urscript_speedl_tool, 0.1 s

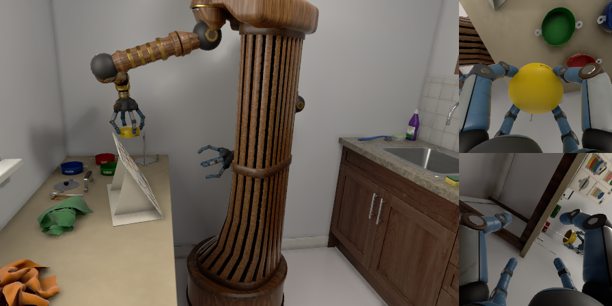R -119 638 1804, -93 28 -24, -34 -92 22, 135, tips 0 -77 179, 78 0 179, 0 77 179, -77 0 179. L -540 431 1749, 11 99 1, -80 9 -60, 102, tips 0 61 179, 61 0 178, 0 -61 178, -61 0 178. Base. Camera 1447, 1 30 95, 100 -5 0

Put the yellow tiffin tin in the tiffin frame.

speedl(in_tool([0.068, 0.133, 0.136, -0.60, 0.23, 0.06]), a=5) # right
rq_move(78) # right
set_thumb([0.000, 0.000, 0.000]) # right
set_index([0.000, 0.000, 0.000]) # right
set_middle([0.000, 0.000, 0.000]) # right
set_ring([0.000, 0.000, 0.000]) # right
speedl(in_tool([0.196, -0.037, -0.092, 0.51, 0.02, -0.36]), a=5) # left
rq_move(142) # left
set_thumb([0.000, 0.000, 0.000]) # left
set_index([0.000, 0.000, 0.000]) # left
set_middle([0.000, 0.000, 0.000]) # left
set_ring([0.000, 0.000, 0.000]) # left
set_base([0.000, 0.000, 0.00])
